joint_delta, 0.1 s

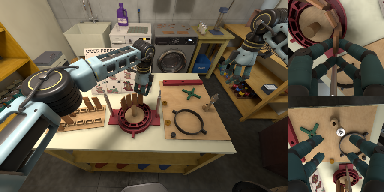R joints 89 65 -68 77 -95 110 19, 500 -449 1104, -1 1 -100, -99 15 1, 45, tips 19 -30 131, 19 30 131, -19 30 131, -19 -30 131. L joints 94 -5 -94 50 -84 90 18, 536 -51 1010, -2 1 -100, 80 -60 -2, 2, tips 19 9 131, 19 -9 132, -19 -6 130, -19 5 130. Torso joints 728. Base. Head -6 48. Camera 134 -11 1427, 67 -7 -74, -11 -99 0

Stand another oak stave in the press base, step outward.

R500500500500500500500499t500499500i500500500m500500500r500500500 L495502497503497494502498t500484492i500525486m500521487r500479487 B500500500
